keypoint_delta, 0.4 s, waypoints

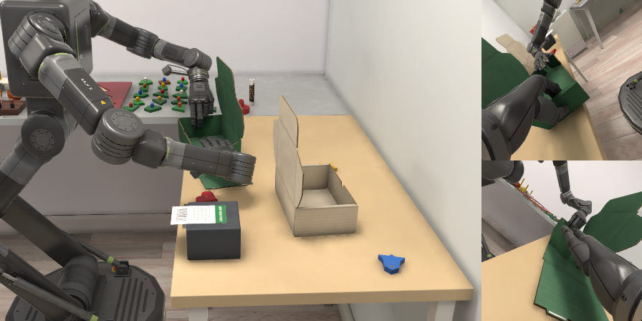R -74 662 1411, -17 83 53, -26 -56 79, 31, tips 56 104 74, 26 145 95, 4 153 102, -17 144 97, -39 126 82. L -136 612 1668, 2 98 -19, -11 19 98, 4, tips 16 -38 123, 23 -58 124, 5 -56 124, -10 -44 56, -22 -42 51. Base. Camera 1455, 0 40 92, 100 -1 0

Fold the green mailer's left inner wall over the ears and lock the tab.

R500506500496500500500506494t500500501i501497504m500500500r500501500l498495505 L501501500500498495499500504t500473487i498511496m501508496r500501501l500500500 B500500500
